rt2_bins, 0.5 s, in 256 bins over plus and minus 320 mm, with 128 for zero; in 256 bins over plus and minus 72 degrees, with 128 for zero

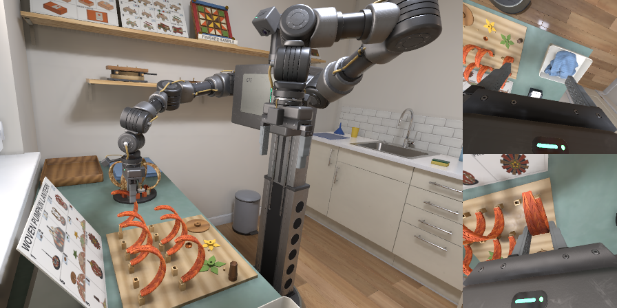R 635 -82 174, 3 -1 -100, -9 -100 0, 36. L 431 430 443, 0 0 -100, 0 100 0, 110. Base. Camera 894 840 598, -59 -77 -25, -80 59 7

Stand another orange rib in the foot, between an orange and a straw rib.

0 128 128 176 128 128 127 255 128 128 128 128 128 128 0 128 128 128
